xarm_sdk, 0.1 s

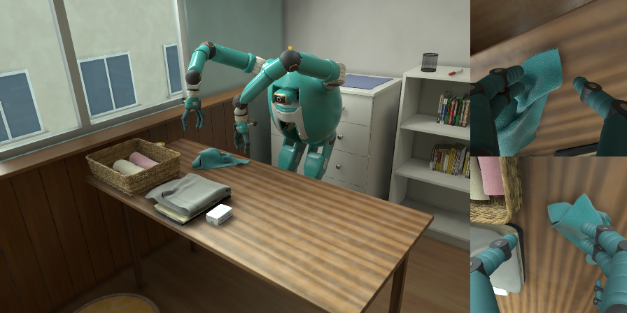R 621 -202 967, 17 1 -99, -98 -8 -17, 77, tips 0 -47 145, 12 46 147, -12 46 147. L 465 -27 841, 0 0 -100, 42 91 0, 60, tips 0 39 145, 12 -38 146, -12 -38 147. Base. Camera 1740 1143 1557, -66 -64 -40, -67 74 -6
right.set_servo_cartesian([621.0, -202.4, 967.0, -170.4, -0.3, -85.2])
right.set_gripper_position(516)
right.move_thumb(0.0, -47.5, 145.4)
right.move_index(11.5, 46.1, 146.6)
right.move_middle(-11.5, 46.4, 146.5)
left.set_servo_cartesian([464.8, -26.5, 840.9, -179.9, 0.2, 155.4])
left.set_gripper_position(403)
left.move_thumb(0.0, 39.0, 145.3)
left.move_index(11.5, -37.7, 146.4)
left.move_middle(-11.5, -38.2, 146.8)
base.move(0.0, 0.0, 0.0)

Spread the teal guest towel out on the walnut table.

right.set_servo_cartesian([621.2, -202.2, 966.8, -170.4, -0.3, -85.2])
right.set_gripper_position(519)
right.move_thumb(0.0, -47.4, 145.4)
right.move_index(11.5, 46.5, 146.6)
right.move_middle(-11.5, 46.5, 146.4)
left.set_servo_cartesian([461.0, -27.0, 836.0, -179.6, -0.1, 156.9])
left.set_gripper_position(405)
left.move_index(11.5, -37.2, 146.3)
left.move_middle(-11.5, -37.9, 146.8)
base.move(0.1, 0.0, 0.0)
